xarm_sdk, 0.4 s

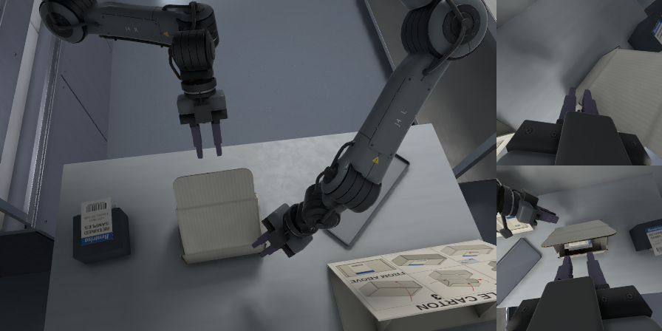R 328 82 1126, 56 16 -81, 27 -96 0, 30. L 489 219 988, 22 -49 -85, -69 -69 22, 16. Base. Camera 691 207 1792, -45 -5 -89, -12 99 0
right.set_servo_cartesian([328.1, 82.0, 1125.8, -180.0, -35.9, 15.8])
right.set_gripper_position(270)
left.set_servo_cartesian([489.4, 219.1, 988.3, 165.3, -29.1, -37.6])
left.set_gripper_position(143)
base.move(0.0, 0.0, 0.0)

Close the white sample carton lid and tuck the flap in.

right.set_servo_cartesian([328.2, 81.2, 1125.3, -180.0, -35.9, 15.7])
left.set_servo_cartesian([518.7, 154.5, 961.9, 163.4, -26.5, -40.0])
base.move(0.0, 0.2, 0.0)
